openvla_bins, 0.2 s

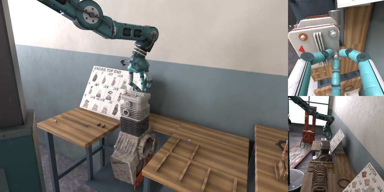R -7 -34 851, 16 88 44, 90 -31 31, 17, tips 0 -17 152, 15 9 152, -14 8 152. Base. Camera 485, 4 -95 -32

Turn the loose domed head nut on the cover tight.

128 128 128 114 51 93 29 128 128 128 128 128 128 128 128 128 128 128 128
